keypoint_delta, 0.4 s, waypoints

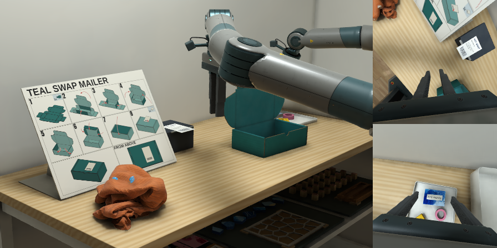R 340 468 2194, -29 91 29, 70 0 71, 107. L 94 392 1636, 0 100 0, -38 0 93, 30. Base. Camera 554, 0 26 97, 100 -1 0

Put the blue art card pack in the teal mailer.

R499557504501500496498500499 L500500500500500500500500500 B500500500
